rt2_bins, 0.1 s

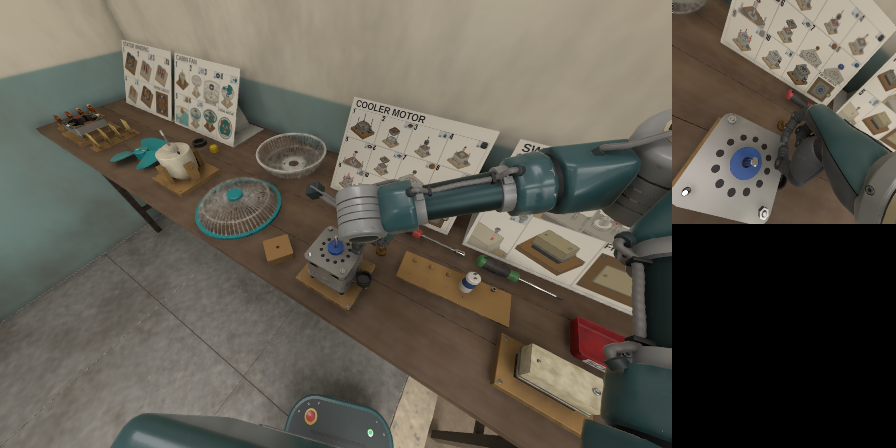R 449 20 113, -6 12 -99, 90 -42 -11, 0, tips 18 36 106, 21 55 107, 6 45 63, -10 43 56, -22 42 51. Base. Camera 130 14 564, 63 13 -76, 20 -98 0

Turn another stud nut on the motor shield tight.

0 128 128 128 128 128 128 255 128 126 129 128 128 128 128 128 128 128 128 128 128 128 128 128 128 128
